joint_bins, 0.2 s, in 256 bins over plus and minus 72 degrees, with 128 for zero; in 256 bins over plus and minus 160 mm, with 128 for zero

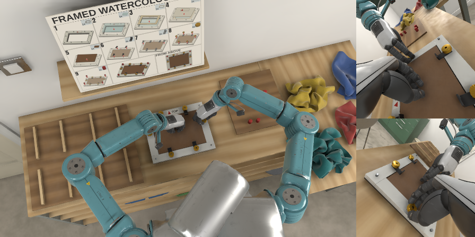R joints 83 38 -71 92 102 -71 -48, 514 -109 856, 0 0 -100, -10 100 0, 12, tips 11 34 123, 24 59 125, 6 62 125. L joints 100 32 -96 101 90 -46 -6, 503 19 853, 0 0 -100, -26 97 0, 6, tips 15 -37 125, 24 -57 125, 6 -57 125. Torso joints 203. Base. Camera 65 119 2159, 35 -9 -93, -25 -97 0

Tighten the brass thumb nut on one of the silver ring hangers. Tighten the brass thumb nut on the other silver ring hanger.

127 134 127 139 116 138 155 0 129 131 126 128 127 127 128 127 127 128 128 128 128 128 128 128 17 128 128 128 128 128 128 128 128 128 128 128 128 128
